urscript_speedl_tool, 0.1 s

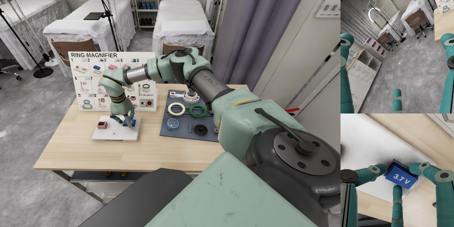R -209 582 458, 1 100 0, 100 -1 3, 44, tips 0 -29 146, 27 16 146, -25 16 146. L -515 304 -203, -41 10 91, 90 19 39, 142, tips 0 82 147, 71 -41 147, -71 -41 147. Base. Head -40 49. Camera 1424, 0 75 66, 100 0 0

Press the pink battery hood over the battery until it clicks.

speedl(in_tool([-0.004, -0.001, -0.013, 0.00, 0.00, 0.00]), a=5) # right
rq_move(169) # right
set_thumb([0.000, -0.008, 0.010]) # right
set_index([0.000, 0.000, 0.000]) # right
set_middle([0.000, 0.000, 0.000]) # right
speedl(in_tool([0.000, 0.000, 0.000, 0.00, 0.00, 0.00]), a=5) # left
rq_move(0) # left
set_thumb([0.000, 0.000, 0.000]) # left
set_index([0.000, 0.000, 0.000]) # left
set_middle([0.000, 0.000, 0.000]) # left
set_base([0.000, 0.000, 0.00])
set_head([0.00, 0.00])
